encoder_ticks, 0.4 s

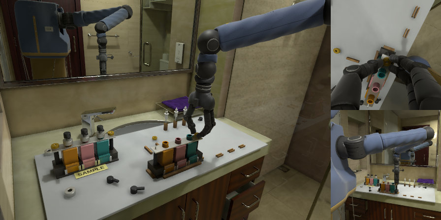R joints 114 58 -127 113 -70 4 -46, 673 -421 944, 1 0 -100, -99 -14 -1, 13, tips 0 -18 176, 15 18 178, -15 17 178. Torso joints 732. Base. Camera 192 242 1348, 67 -65 -37, -68 -73 6
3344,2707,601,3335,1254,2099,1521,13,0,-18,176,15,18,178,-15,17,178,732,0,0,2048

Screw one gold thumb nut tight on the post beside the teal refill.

3316,2721,641,3331,1232,2094,2024,0,0,-11,174,15,13,176,-15,13,176,732,0,0,2048
